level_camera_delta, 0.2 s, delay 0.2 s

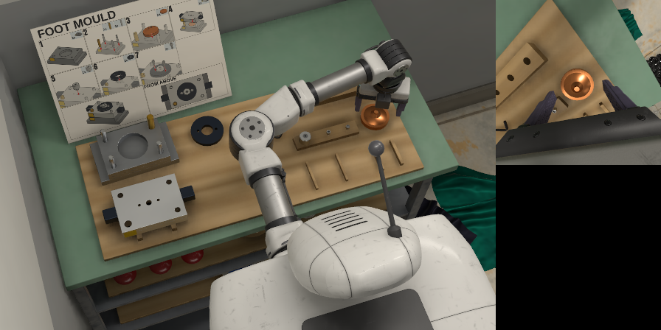R 323 1623 1048, 1 100 7, 99 0 -14, 88. Base. Camera 1684, 0 88 48, 100 -1 0

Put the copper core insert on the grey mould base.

R497522501 B500500500
